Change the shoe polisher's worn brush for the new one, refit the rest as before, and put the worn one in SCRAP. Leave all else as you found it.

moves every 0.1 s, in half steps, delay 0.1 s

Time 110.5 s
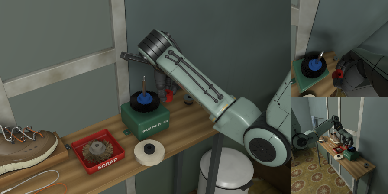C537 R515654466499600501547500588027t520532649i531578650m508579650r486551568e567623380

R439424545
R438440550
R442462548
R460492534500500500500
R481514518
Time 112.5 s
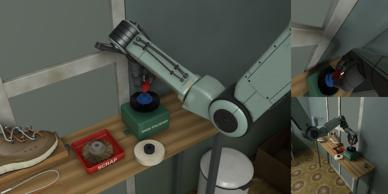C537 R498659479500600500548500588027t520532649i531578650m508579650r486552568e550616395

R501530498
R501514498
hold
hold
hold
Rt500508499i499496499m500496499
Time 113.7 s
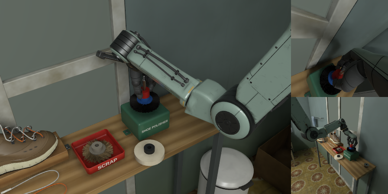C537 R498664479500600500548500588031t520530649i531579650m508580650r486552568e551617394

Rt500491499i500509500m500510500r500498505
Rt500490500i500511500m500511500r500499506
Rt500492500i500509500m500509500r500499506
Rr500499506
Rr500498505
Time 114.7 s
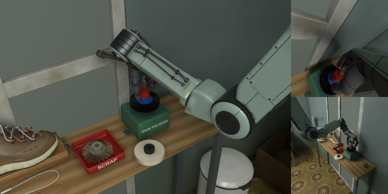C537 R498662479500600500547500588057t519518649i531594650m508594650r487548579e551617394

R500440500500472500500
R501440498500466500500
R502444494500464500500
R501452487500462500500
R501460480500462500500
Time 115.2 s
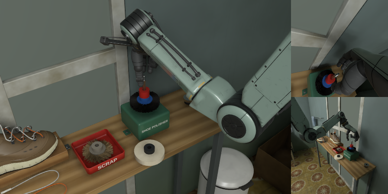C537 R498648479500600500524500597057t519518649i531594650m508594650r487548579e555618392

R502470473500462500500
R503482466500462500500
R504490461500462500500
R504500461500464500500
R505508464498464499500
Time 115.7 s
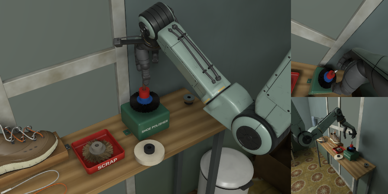C537 R499641470500600501484499599057t519518649i531594650m508594650r487548579e562621387

R503512466497462500500
R503514466499462502500
R503518469500464500500
R505520470500464500500
R504522471499462502500
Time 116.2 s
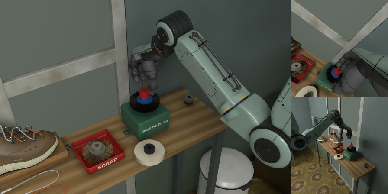C537 R499645461500600500453500589057t519518649i531594650m508594650r487548579e571624379

R502524473499462502500
R503524476500464500500
R503526476500464500500
R503528476499462502500
R503530476499462502500
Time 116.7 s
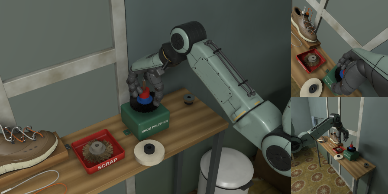C537 R500652453500600501423500564057t519518649i531594650m508594650r487548579e576625374

R503530479500462500500
R501530480500462500500
R503532481498464499500
R503534481498464499500
R502536483500462500500
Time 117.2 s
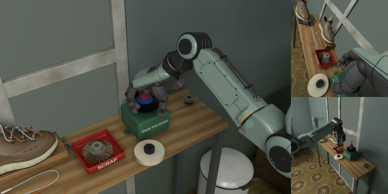C537 R501660447500600500405500532057t519518649i531594650m508594650r487548579e578625373

R502538486500462500500
R502542489500462500500
R501544490499462502500
R501548493499462502500
R501554496500464500500
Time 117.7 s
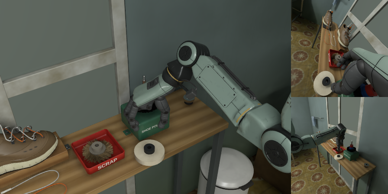C537 R501671444500600500400500500057t519518649i531594650m508594650r487548579e576625376

R500560497498464499500
R501556498498470499500
R500544500500484500500
R500528500500494500500
R500512500
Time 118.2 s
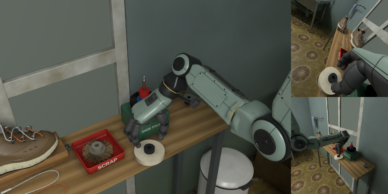C537 R501686443500600499404500471057t519518649i531594650m508594650r487548579e573623383

hold
hold
hold
R500516500t500504500i500497500m500497500
R501530498t500505500i500495500m500495500
R501534498t500505500i500495500
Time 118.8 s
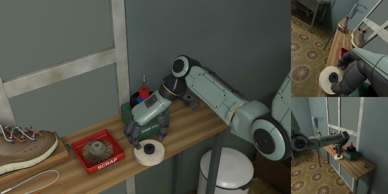C537 R501688443500600500404500471056t519519649i531593650m508594650r487548579e572623384

R500528500t500504500i500495500m500496500
R500516500t500504500i500495500m500496500
Rt500504500i500495500m500496500
Rt500504500i500495500m500496500
R500500500t500504500i500495500m500496500
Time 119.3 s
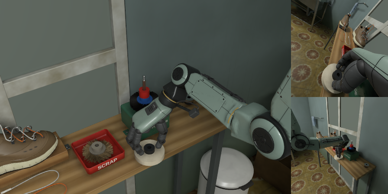C537 R501694443500600499404500471041t520526649i531585650m508586650r487548579e572623384

Rt500504500i500495500m500496500
Rt500504500i500495500m500496500
Rt500505500i500495500m500496500
Rt499500500i499500500m500496500
Rm500496500
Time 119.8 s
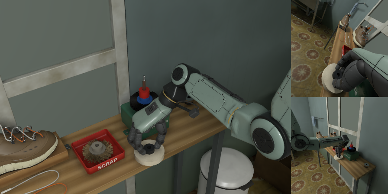C537 R501694443500600500404500471031t520530649i531579650m508580650r487548579e572623384

Rt500506499i500496499m500499500
R500498500t501512498i500494499m500498499r500500497
R500484500t501510498i500495499m500499499r500500496
R500464500t501509498i499495499m500497499
R500442500t501510498i499494499r500500497
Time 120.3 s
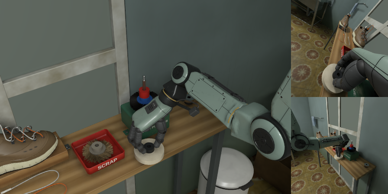C537 R501692443500600500404500471029t519531649i531578650m508580650r487548576e572623384

R502424501500502500500t501511497i499493498m500495498r500500497
R503408505t502512497i499492498r500500497
R504398511500502500500t502513497m500494498r500501497
R503396521500504500500t502514497i499492498r500501497
R502398528498504499500r500501497
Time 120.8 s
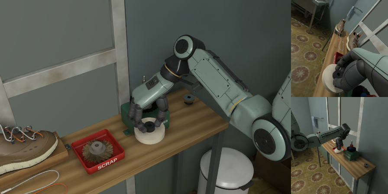C537 R502668445500600501404500473027t519532648i531577650m508579649r487549572e573623383

R501402538498504499500t503514497r500501497
R501406548500504500500
R499412560498504499500
R494418569498506499500r500502499
R490430579
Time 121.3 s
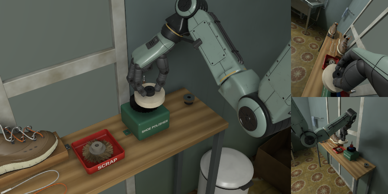C537 R502642457500600500403500477026t520533649i531577650m508578649r487550568e567620397

R485446585500504500500
R482472582
R482498572
R489518543
R496526517502502501500
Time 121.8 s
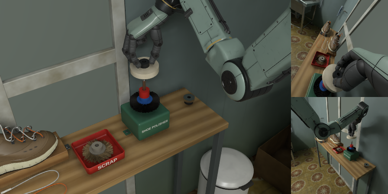C537 R498634478500600499402500479026t520533649i531577650m508578649r487552567e560610417

R499520502
hold
R501502498
hold
R500500500
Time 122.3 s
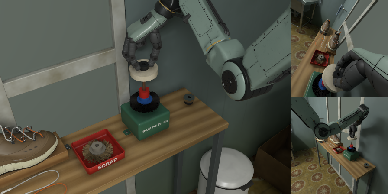C537 R498637479500600500402500480026t520533649i531577650m508578649r487552567e560610417

hold
R498504499
R500514497
R501522498
R500526500
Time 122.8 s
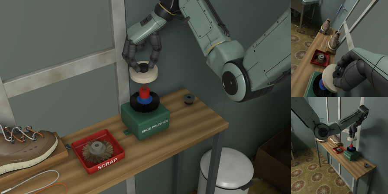C537 R498640479500600500402500480026t520533649i531577650m508578649r487552567e560610416

R500528500
R500528500
R500532500
R500540500
R500542500
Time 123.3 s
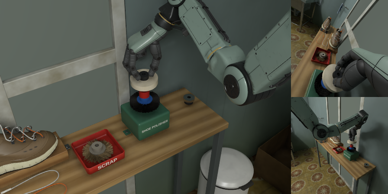C537 R498648479500600500402500480026t520533649i531577650m508578649r487552567e561611414

R500534500
R500520500
R500508500t503513497i498492497
hold
hold
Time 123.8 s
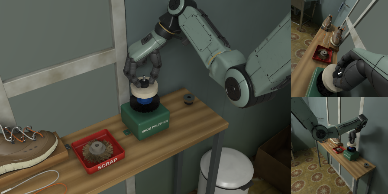C537 R498654479500600500402500480026t520533649i530577650m508578649r487552567e562612413

hold
Rt501507499i500496499m500498499
Rt499500500i501500500m500501500
Rt500499500i500501500
Rm500501500
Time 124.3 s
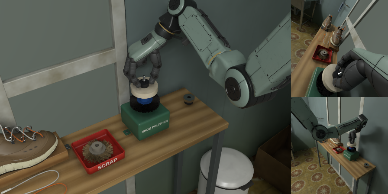C537 R498654479500600500402500480028t520532649i531578650m508579649r487552567e562612413

R500498500t501500500i499501500m500501500
Rt500499500i500501500m500501500
Rt500495500i500505500m500505500r500500501
Rt499491499i500510500m500508500r500498505
Rt499490499i500511500m500510500r500499506
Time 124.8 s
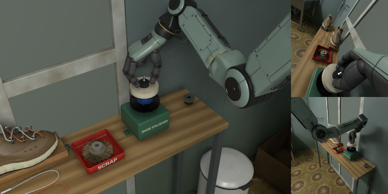C537 R498654479500600500402500480033t520529649i530581650m508581650r487552568e562612413

R500496500t500490500i500511500m500511500r500499506
R500482500t500491500i500509500m500510500r500499506
R500466500i500506500r500498505
R503444500500504500500t500497500r500498504
R510430506500508500500
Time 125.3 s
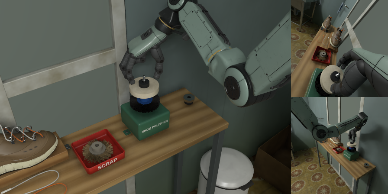C537 R498650479500600500402500480063t520515648i530597650m509597650r487549577e561612414

R536448526498510499500
R561480545498512499500
R573514556500516500500
R575536557500516500500
R572548552500516500500
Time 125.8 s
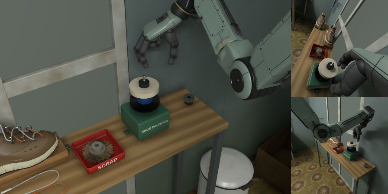C537 R509641488500600500400500491065t520514649i530598650m509598650r487548579e565610418

R567554548501518498500
R564562545501518498500
R561566545501518498500
R556570543501518498500
R551576539501516498500
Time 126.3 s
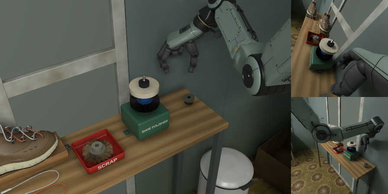C537 R528657501500600500400500507065t520514649i530598650m509598650r487548579e573610420

R545582534503514500500
R539586528503514500500
R527582518501510498500
R515572510501508498500
R505556504
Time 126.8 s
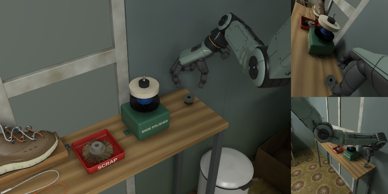C537 R540681510500600499402500521065t520514649i530598650m509598650r487548579e577608424

R502538501503502500500
R499516502
hold
hold
hold
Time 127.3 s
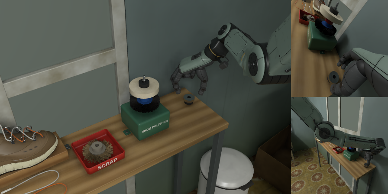C537 R540688510500600500403500523065t520514649i530598650m509598650r487548579e577606426

R498516499t500505500i500497500m500497500
R500532497t500506500i500495500m500495500
R500536497t500506500
R500530500t500504500i500495500m500495500
R500518500t500504500i500495500m500495500
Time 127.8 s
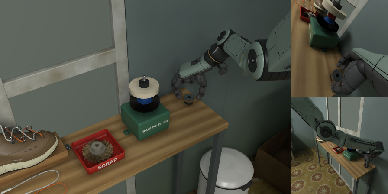C537 R540694510500600500403500523055t520520649i530593650m508593650r487548579e577605428

Ri500495500m500495500
Rt500504500i500495500m500495500
Rt500504500i500495500m500495500
Rt500504500i500495500m500495500
Rt500504500i500495500m500495500
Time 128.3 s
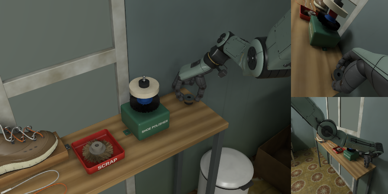C537 R540695510500600500403500523041t520525649i530585650m508585650r487548579e577604429

Rt500499500i500495500m500499500
Rt500501500i500499500
R500500500t500506499i500499499m500498499r500500499
Rt501512498i500497499m500495499r500500497
Rt500510498m500496499r500500496
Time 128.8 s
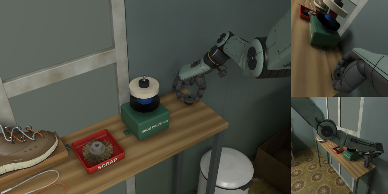C537 R540695510500600500403500523038t520526649i531582650m508583650r487548579e577604429

R500496500i499495499m499495498r500500496
R500482500r500500497
R498464499t501509499r500500497
R494444498m500495499r500501497
R487428491t501511498i500495499r500501497
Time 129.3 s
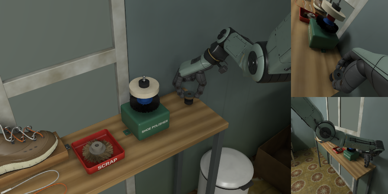C537 R540690510500600500403500523036t520527649i530582650m508582649r487548573e577606427

R478418483t500512498i500494499m500494499r500501497
R468416475t500513497m500494498r500501497
R458416469
R449416464r500501498
R443422459t501512498r500502499
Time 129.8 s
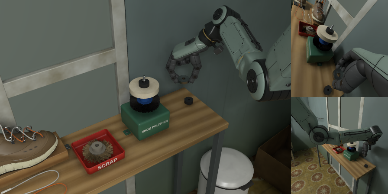C537 R532668504501600501403500523036t520527648i531581650m508583650r487550569e575612417

R437426456
R434430454
R431434451
R430440450499502502500
R427446447
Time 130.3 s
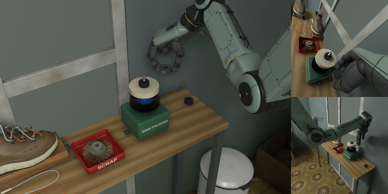C537 R514648491501600501403500523036t520527649i531581650m508583650r487552568e570615410

R428460448
R436476452
R455498466
R476516485
R493516496
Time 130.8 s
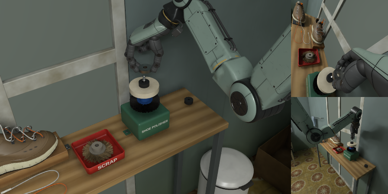C537 R498642479501600501403500524036t520527649i531581650m508583650r487552568e564616405

hold
hold
hold
R500512497
R500522497
